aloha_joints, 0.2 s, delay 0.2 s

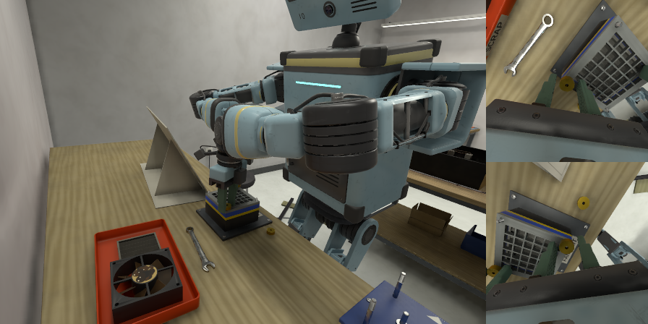R joints 82 37 -92 134 70 -91 144, 272 -122 89, -1 0 -100, -73 -69 1, 36. L joints 96 13 -102 104 -98 79 -146, 363 -4 90, 0 0 -100, -85 -53 0, 36. Torso joints 504. Base. Camera 628 527 432, -47 -82 -34, -88 47 8
[1.678, 0.225, -1.776, 1.815, -1.706, 1.375, -2.541, 0.33, 1.425, 0.651, -1.603, 2.345, 1.222, -1.590, 2.508, 0.33, 0.504, 0.000, 0.000, 0.000]

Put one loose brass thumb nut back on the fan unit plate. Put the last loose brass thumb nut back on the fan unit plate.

[1.685, 0.229, -1.768, 1.824, -1.699, 1.381, -2.532, 0.33, 1.434, 0.652, -1.596, 2.354, 1.237, -1.597, 2.506, 0.33, 0.504, 0.000, 0.000, 0.000]
